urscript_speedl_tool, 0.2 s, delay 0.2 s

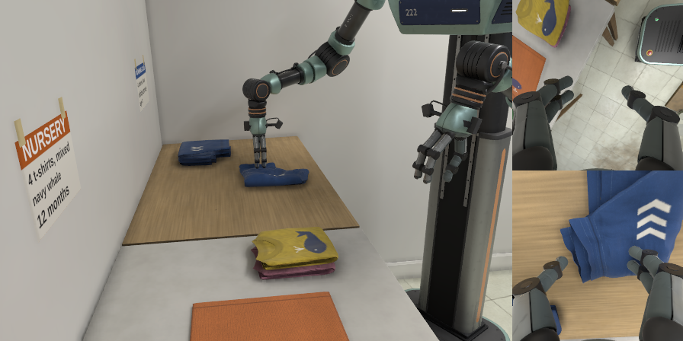R -8 460 1414, 0 100 -1, 8 -1 -100, 89, tips 0 -53 146, 12 53 147, -12 53 147. L 360 323 845, -29 96 -3, 80 26 54, 71, tips 0 45 146, 12 -43 146, -12 -44 147. Base. Camera 518, -1 33 94, 100 4 0

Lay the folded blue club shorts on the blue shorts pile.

speedl(in_tool([0.008, 0.042, -0.035, 0.11, -0.01, 0.00]), a=5) # right
rq_move(119) # right
set_thumb([0.000, 0.023, 0.000]) # right
set_index([0.000, -0.024, 0.000]) # right
set_middle([0.000, -0.026, 0.000]) # right
speedl(in_tool([0.000, 0.000, 0.000, 0.00, 0.00, 0.00]), a=5) # left
rq_move(110) # left
set_thumb([0.000, 0.000, 0.000]) # left
set_index([0.000, 0.000, 0.000]) # left
set_middle([0.000, 0.000, 0.000]) # left
set_base([0.000, 0.000, 0.00])
